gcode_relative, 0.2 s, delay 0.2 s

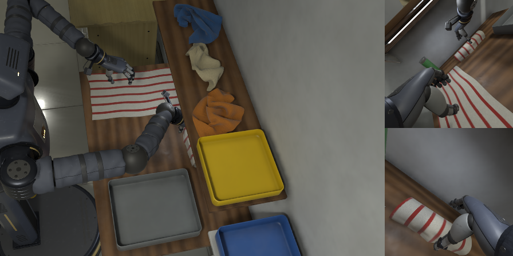R 697 53 958, 17 0 -98, 98 1 17, 96, tips 18 -11 123, 21 105 125, 4 107 125, -13 108 121, -29 107 100. L 428 300 1012, 17 -4 -98, -95 25 -17, 59, tips 15 -10 124, 21 -84 125, 4 -84 125, -13 -85 121, -27 -87 110. Base. Camera 297 -816 2424, 23 50 -84, 97 -23 12

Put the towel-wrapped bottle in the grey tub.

T1 G91 G1 X0.1 Y-0.5 Z-10.9 A0.1 B1.1 C0.0 S96.0
